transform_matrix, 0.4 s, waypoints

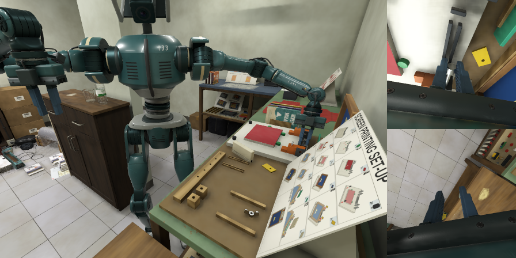R 367 -255 293, 1 0 -100, -1 100 0, 29. L 245 660 59, 23 -21 -95, 66 75 0, 16. Base. Camera 885 88 450, -90 10 -42, 12 99 -1
right matrix: -1.000 -0.006 0.010 0.367 -0.005 1.000 0.005 -0.255 -0.010 0.005 -1.000 0.293; gripper: 0.029
left matrix: -0.713 0.661 0.234 0.245 0.627 0.750 -0.208 0.660 -0.313 -0.002 -0.950 0.059; gripper: 0.016
base: 0.000 0.000 0.000

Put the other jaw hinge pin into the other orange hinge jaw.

right matrix: -1.000 -0.006 0.011 0.367 -0.006 1.000 0.004 -0.254 -0.011 0.004 -1.000 0.293
left matrix: -0.714 0.661 0.229 0.245 0.628 0.750 -0.207 0.656 -0.308 -0.004 -0.951 0.054; gripper: 0.000
base: 0.000 0.000 0.001
